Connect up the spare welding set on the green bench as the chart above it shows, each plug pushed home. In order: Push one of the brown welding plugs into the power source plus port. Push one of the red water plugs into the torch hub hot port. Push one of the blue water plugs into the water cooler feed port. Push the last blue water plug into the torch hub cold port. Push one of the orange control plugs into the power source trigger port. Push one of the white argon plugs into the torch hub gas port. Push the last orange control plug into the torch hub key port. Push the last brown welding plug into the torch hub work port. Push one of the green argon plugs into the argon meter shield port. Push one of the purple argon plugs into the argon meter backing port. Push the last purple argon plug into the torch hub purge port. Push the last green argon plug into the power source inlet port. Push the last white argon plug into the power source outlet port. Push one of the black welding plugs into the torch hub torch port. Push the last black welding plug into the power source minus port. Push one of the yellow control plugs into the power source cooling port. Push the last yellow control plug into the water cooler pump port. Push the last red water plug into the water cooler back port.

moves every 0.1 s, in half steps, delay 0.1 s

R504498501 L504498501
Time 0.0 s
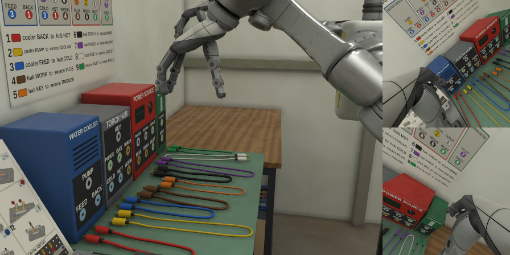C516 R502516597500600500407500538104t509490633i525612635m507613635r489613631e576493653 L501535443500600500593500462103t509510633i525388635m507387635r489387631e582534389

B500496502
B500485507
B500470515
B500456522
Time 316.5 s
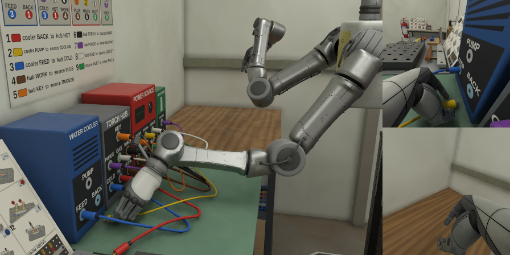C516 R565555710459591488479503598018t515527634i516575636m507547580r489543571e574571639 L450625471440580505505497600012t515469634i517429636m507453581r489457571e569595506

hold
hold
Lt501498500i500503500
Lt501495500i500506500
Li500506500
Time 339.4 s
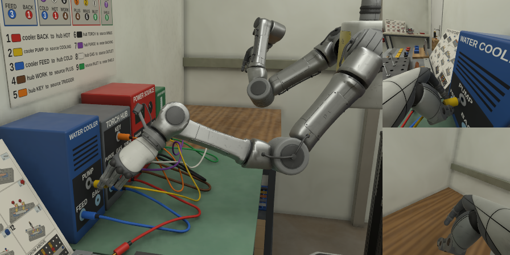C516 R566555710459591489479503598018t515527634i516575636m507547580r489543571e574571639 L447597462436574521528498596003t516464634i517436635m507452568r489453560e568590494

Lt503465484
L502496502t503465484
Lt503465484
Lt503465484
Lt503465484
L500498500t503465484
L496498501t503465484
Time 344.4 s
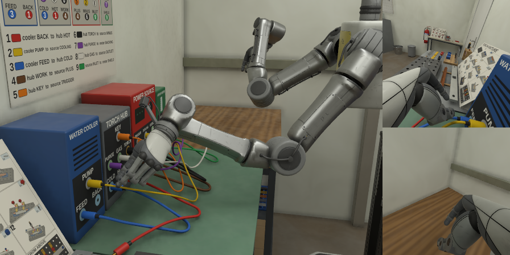C516 R566555710459591489479503598018t515527634i516575636m507547580r489543571e574572639 L460592453431570483474497596009t515468635i516431636m507453580r489457571e567592504

L529520488498462502500
L533536487498462502500
L536552485498462502500
L538570482500462502500
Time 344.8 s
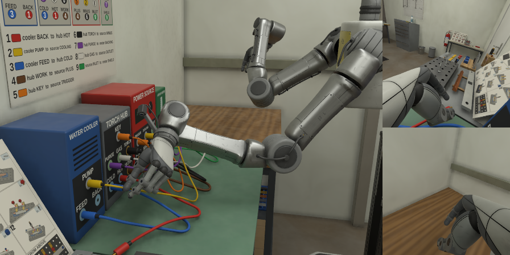C516 R565555710459591488479503598018t515527634i516575636m507547580r489543571e574572639 L468601449438569462446497584010t515468634i516431636m507453580r489457571e566592508

L538578482500464502500
L527554490498474500500
hold
hold
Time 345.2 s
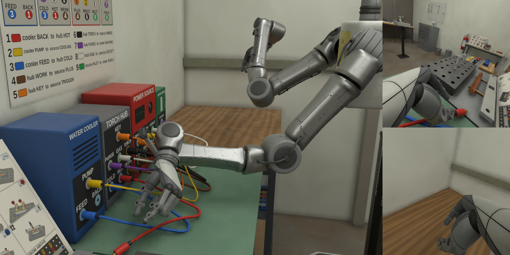C516 R565555710459591489479503598018t515527634i516575636m507547580r489543571e574571639 L472610447444568453434498575010t515468634i516431636m507453580r489457571e566593509

hold
L475516477510498488500i500499500
L449536455521496479500t500501500i500498500
L449544455519494479500
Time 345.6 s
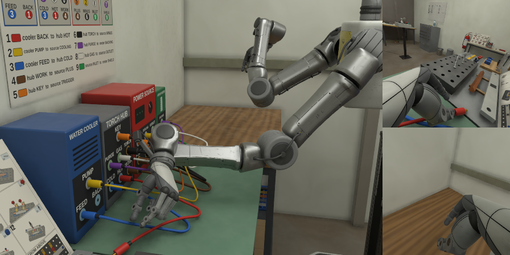C516 R566555710459591488479503598018t515527634i516575636m507547580r489543571e574571639 L467615442450575457432498574010t515468634i517431636m507453580r489457571e558584507

L465548469514496486500
L485538482
L497524494504500497500
L502512502
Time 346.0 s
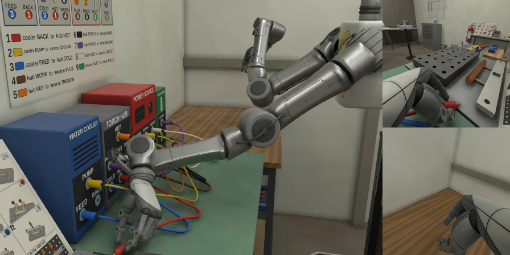C516 R566555710459591489479503598018t515527634i516575636m507547580r489543571e574571639 L462624438456581460431498572011t515469634i517430636m507453580r489457571e548571504

hold
hold
L504498501t501498500i500502500
Lt501495500i500505500
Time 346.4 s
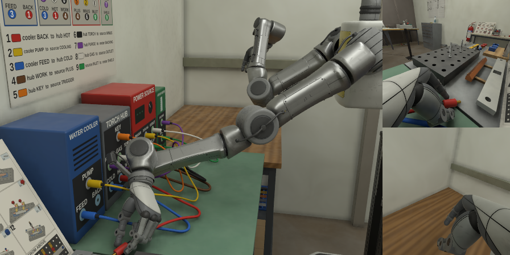C516 R565555710459591488479503598018t515527634i516575636m507547580r489543571e574571639 L462625438456581461431498572011t515469634i517430636m507453580r489457571e547570504

Lt501495500i500505500
Lt501495500i501506500
Lt500500499i500502500
Lt501491497i502511496m500500499r500500499
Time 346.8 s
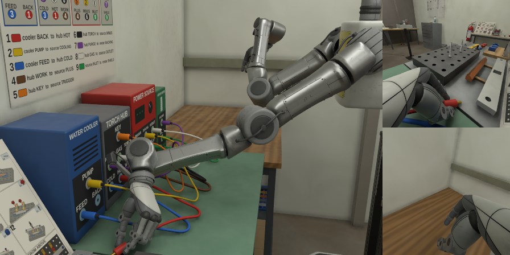C516 R565555710459591488479503598018t515527634i516575636m507547580r489543571e574571639 L462625438456581461431498572005t516465635i517434636m507453580r489457571e547570504

Lt502480493i503520492m500500496r500500497
Lt503473490i505526489
Lt503473490i504524490m500500497r500500497
Lt503473490m500500497r500500497
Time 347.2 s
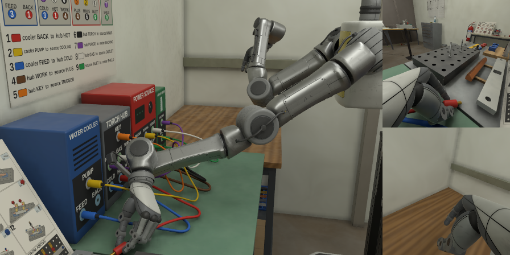C516 R565555710459591488479503598018t515527634i516575636m507547580r489543571e574571639 L462625438456581461431498572003t516464634i517437635m507453576r489456568e547570504

Lt503474490i505524489m500500497r500500497
Lt503474490i503525489m500500497r500500497
Lt503474490m500500497r500499497
Lt503474490m500500497r500499497
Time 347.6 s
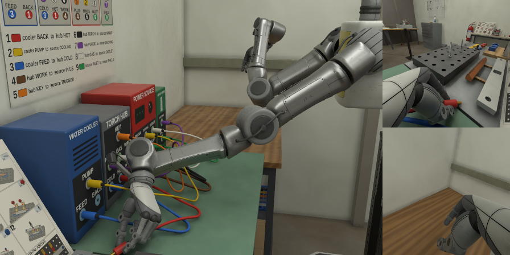C516 R565555710459591488479503598018t515527634i516575636m507547580r489543571e574571639 L462625438456581461431498572003t516464634i517436635m507452572r489456564e547570504

Lt503474490m500500497r500499497
L506494501t503474490m500500497
Lt503474490m500499497r500499498
Lt503474490
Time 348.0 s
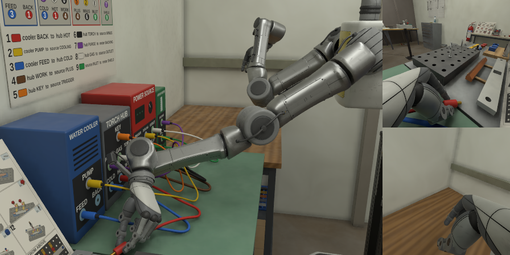C516 R565555710459591488479503598018t515527634i516575636m507547580r489543571e574571639 L462624438456581461431498572003t516464634i517436635m507452569r489455561e548570504

Lt503474490r500498499
Lt503474490
Lt503474490
L507482505t503474490
L509456509500502502500t503474490
L510436517496508503500t503474490
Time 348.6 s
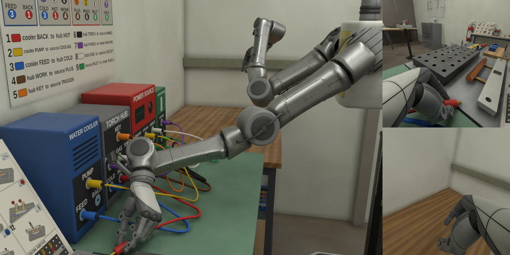C516 R565555710459591489479503598018t515527634i516575636m507547580r489543571e574571639 L463622438456581461431498572003t516464634i517436635m507451568r489453560e550573505

L512426525492518503500t503474490
L513426531487528506500t503474490
L513432533485534508500t503474490e554560498
L513438533485534508500t503474490e554552494
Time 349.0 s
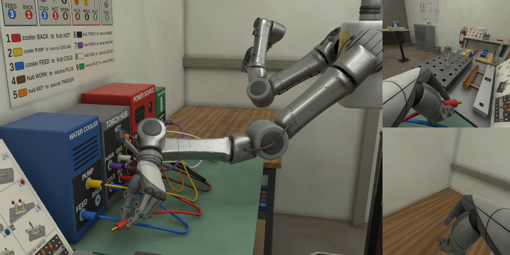C516 R565555710459591488479503598018t515527634i516575636m507547580r489543571e574571639 L464608443448577463443500582003t516464634i517436635m507451568r489453560e560586506

L511442535485536506500t503474490
L505452538485536506500t503474490
L502462542487536508500t503474490
L500472544489536508500t503474490
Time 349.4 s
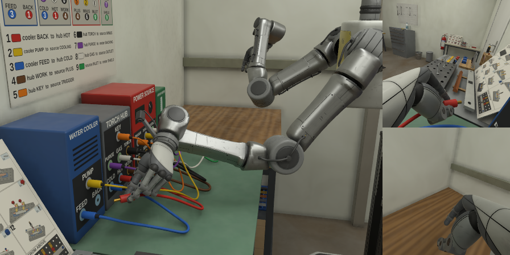C516 R566555710459591488479503598018t515527634i516575636m507547580r489543571e574571639 L465597451436571471465507593003t516464634i517436635m507451568r489453560e570595505

L498478545489536506500t503474490
L497486547489538506500t503474490
L497492549489538506500t503474490
L495502547489538506500t503474490
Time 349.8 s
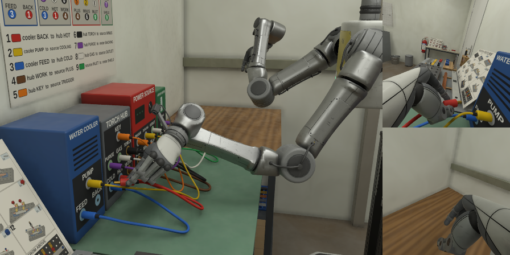C516 R565555710459591488479503598018t515527634i516575636m507547580r489543571e574571639 L464593461427566484490514599003t516464634i517436635m507451568r489453560e578601503

L488514546489536506500t503474490e537518476
L484534541487532506500t503474490
L480554531487528506500t503474490
L479562519490522501500t503474489
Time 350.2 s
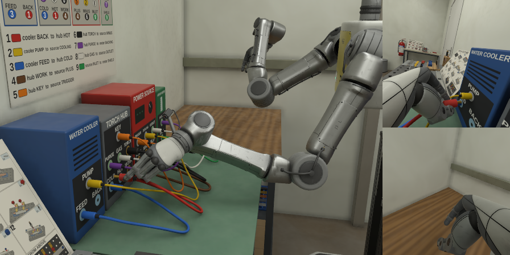C516 R566555710459591488479503598018t515527634i516575636m507547580r489543571e574571639 L460599471422563497515524596003t516464634i517436635m507451568r489453560e586604499

L475558510494514499500t503474489
L474550500496506499500t503474490
L473544494497502496500t503474490
L479530493t503473490i505526489
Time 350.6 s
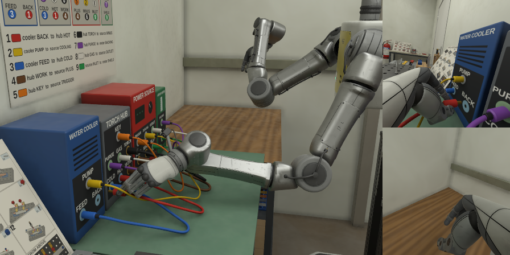C516 R565555710459591488479503598018t515527634i516575636m507547580r489543571e574571639 L455610472423563499521527594003t516464634i517436635m507451568r489453560e584603499

L490514497500502498500t503473490
Lt503473489i505527488
L504498499500500500500t503473489
Lt503473489
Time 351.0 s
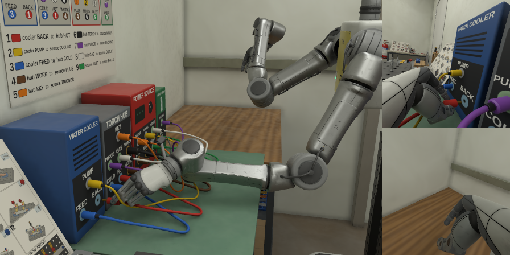C516 R566555710459591488479503598018t515527634i516575636m507547580r489543571e574571639 L452613471424564499522527594003t516463634i517436636m507451568r489453560e583603499

Lt503473489
Lt503473489
Lt503473489
L500500500t503473489
L498500500t503473489
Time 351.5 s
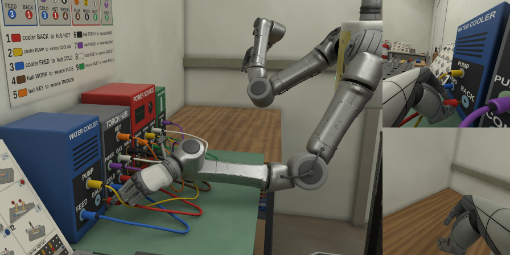C516 R566555710459591488479503598018t515527634i516575636m507547580r489543571e574572639 L452613471424564499522527594003t516463634i518436636m507451568r489453560e583603499

Lt503473489
Lt503473489
Lt503473489
Lt503473489
L496496501t503473489
L488494500t503473489
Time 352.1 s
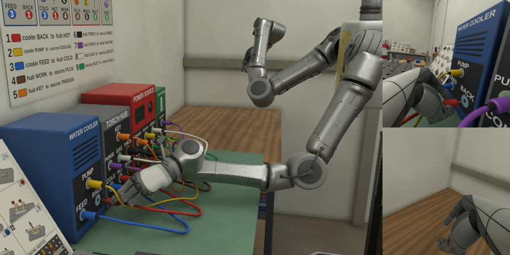C516 R566555710459591488479503598018t515527634i516575636m507547580r489543571e574572639 L452613471424564499522527594003t516463634i518436636m507451568r489453560e582602499

L486494502t503473489
L490496503t503473489
L492496503t503473489e487490496
L492496503t503473489
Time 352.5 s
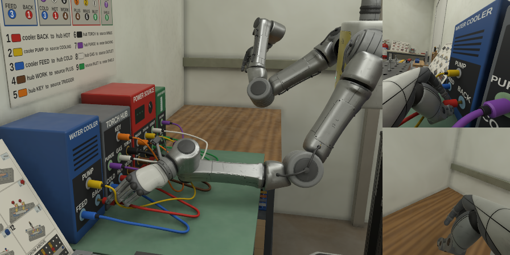C516 R565555710459591488479503598018t515527634i516575636m507547580r489543571e574571639 L449613471423564499522527594003t516463634i518436636m507452568r489453560e580601499

Lt503473489
Lt503473490
Lt503473490
Lt503473489
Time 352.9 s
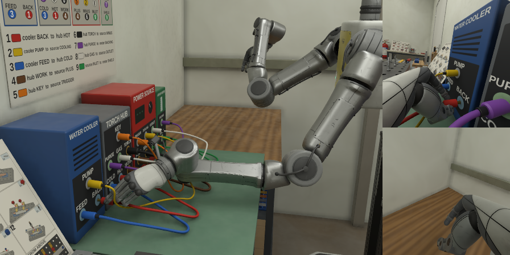C516 R566555710459591488479503598018t515527634i516575636m507547580r489543571e574571639 L448613471424564499522527594003t516463634i518436636m507452568r489453560e579600499

L498496500t504469486i506532484
L494496503t505461481i507539479
L488496504t505460480i508540478
L484498504t505460479
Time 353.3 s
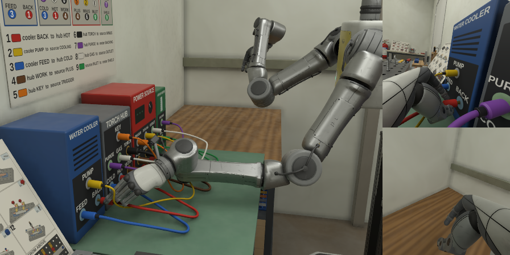C516 R566555710459591488479503598018t515527634i516575636m507547580r489543571e574571639 L447613471424564499522527594002t516463634i517436636m507452568r489453560e578600499

L482498505t505460479i508540477
L482498505t505460479
L480500505t505460480
L482500505t505460479
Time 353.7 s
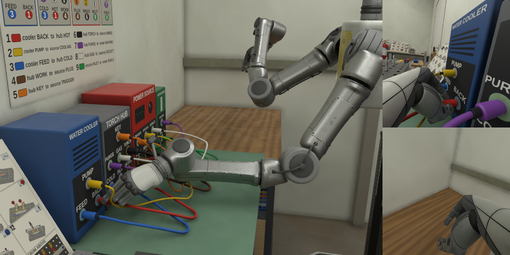C516 R566555710459591488479503598018t515527634i516575636m507547580r489543571e574571639 L445613472424565499522527594002t516462634i517436635m507452568r489453560e576598500

Lt505460479
L496498501t505460479
L502496500t505460479
Lt505460480
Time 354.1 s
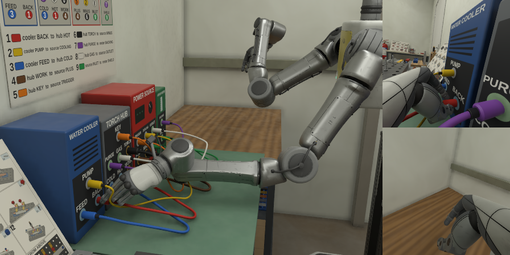C516 R565555710459591488479503598018t515527634i516575636m507547580r489543571e574572639 L445613472424565499522527594002t516462634i517436636m507452568r489453560e576598500

Lt505460480i508541477
Lt505460479
Lt505460479
Lt505461481i508540478
Lt503471488i506530486m500500502r500501502
Lt500492497i501509496m500501504r500503507
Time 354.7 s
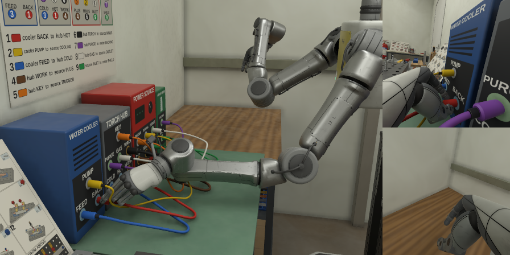C516 R566555710459591488479503598018t515527634i516575636m507547580r489543571e574571639 L445613472424564499522527594002t516463634i517436636m507452568r489453560e576599500

Lt499507500i500493500m500501510r500502506
Lt498510500i499491500m500501507r500503508
Lt498510500i499490500m500500506r500501506
Lt499506500i499495500m499500505
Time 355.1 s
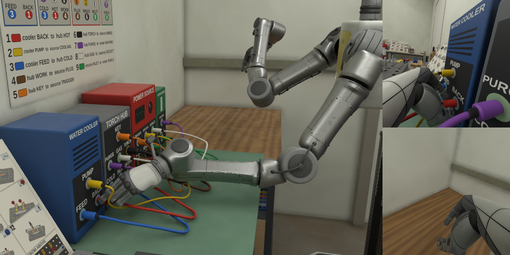C516 R565555710459591488479503598018t515527634i516575636m507547580r489543571e574571639 L445613472424564499522527594015t515471634i516427635m507453577r489457570e576598500

Lt500501500i500499500m499499506
L508494501i500501500m499499506
L529474502
L551452505t500499500
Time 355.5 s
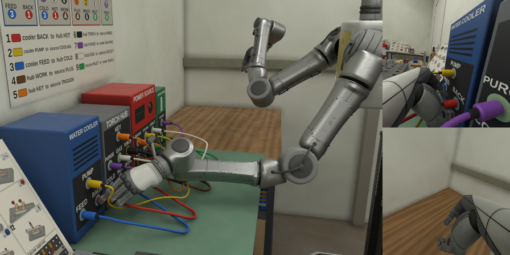C516 R565555710459591488479503598018t515527634i516575636m507547580r489543571e574571639 L447611472423564499522527594017t515473634i516426635m506453583r489457572e578600500

L565438505500502498500
L568432506499504496500m500500499e536518483
L568426506501506490500m500500498e527508474
L566422507502510486500e516500469
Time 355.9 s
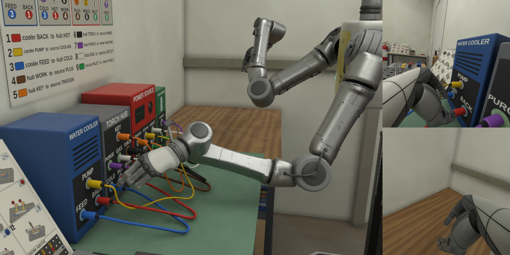C516 R566555710459591488479503598018t515527634i516575636m507547580r489543571e574572639 L460598473425567501525526593016t515472634i516426635m506453583r489457572e586604496

L566420507503514481500m500500498e507494467
L568420508503514481500e499488468
L571422514503514479500e491484469
L572424520503514479500e486482474
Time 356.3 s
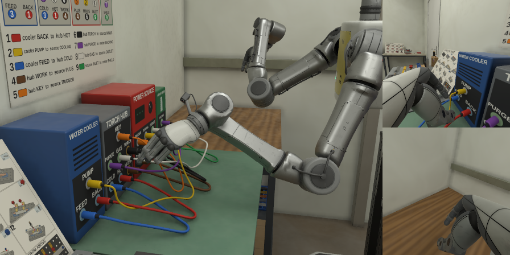C516 R565555710459591488479503598018t515527634i516575636m507547580r489543571e574571639 L474582475435575510537520591016t515472634i516427635m506452581r489457572e588602490

L575430528505516479500e481482479
L576436534505516479500
L578444537503516477500
L576448537503516477500
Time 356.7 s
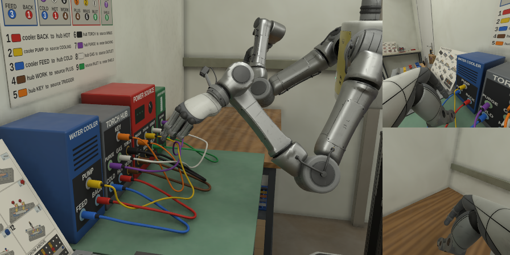C516 R565555710459591488479503598018t515527634i516575636m507547580r489543571e574572639 L490569482447583518549512587016t515472634i516427635m506452581r489457572e585599486

L557460530504512483500
L537474521502508488500
L526480514503506492500e483486492
L522474511501506496500e505458412
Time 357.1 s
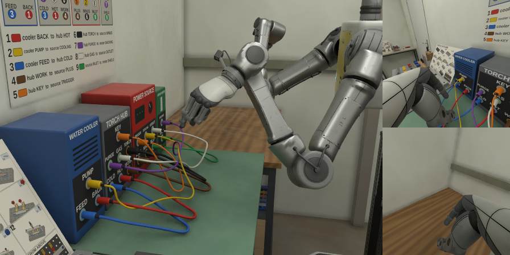C516 R565555710459591488479503598018t515527634i516575636m507547580r489543571e574572639 L499564487455587523555506583016t515472634i516427635m506452581r489457572e580596486

L526480512501506494500e527418338
L532490512501504490500e525420363
L539482517505506489500e516412391
L549466531506512487500e514382385
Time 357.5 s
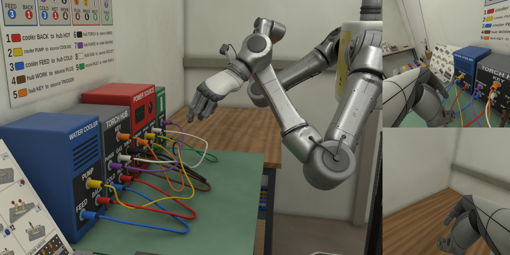C516 R566555710459591489479503598018t515527634i516575636m507547580r489543571e574572639 L505560490460588525558503582016t515472634i516427635m506452581r489457572e585581459

L555462532504512485500e511372395
L539476519503508490500e506422445
L517488508e502472484
L505496503502502498500
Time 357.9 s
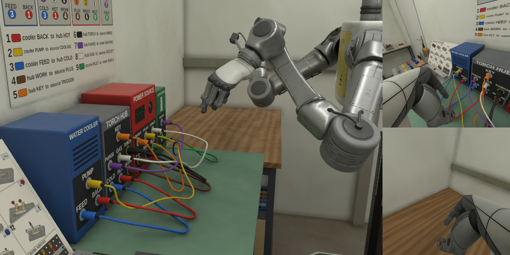C516 R566555710459591489479503598018t515527634i516575636m507547580r489543571e574572639 L513555495468590528562498579016t515472634i516427635m506452581r489457572e587564445

L500498502
hold
hold
hold
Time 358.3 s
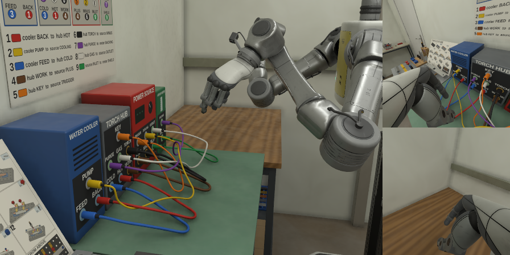C516 R565555710459591488479503598018t515527634i516575636m507547580r489543571e574572639 L513555495468591528562497578016t515472634i516427635m506452581r489457572e587564445

hold
hold
hold
hold
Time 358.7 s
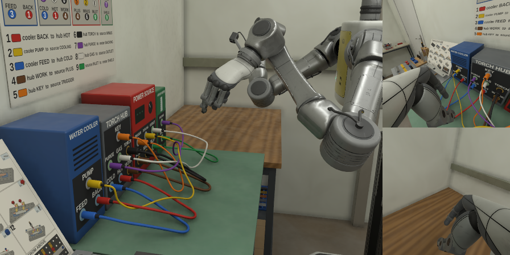C516 R565555710459591489479503598018t515527634i516575636m507547580r489543571e574572639 L513555495468591528562497578016t515472634i516427635m506452581r489457572e587564445

hold
hold
hold
hold
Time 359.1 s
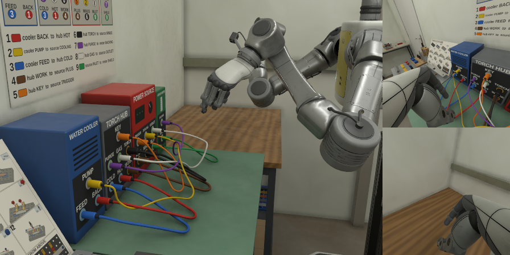C516 R565555710459591489479503598018t515527634i516575636m507547580r489543571e574572639 L513555495468591528562497578016t515472634i516427635m506452581r489457572e587564445

done
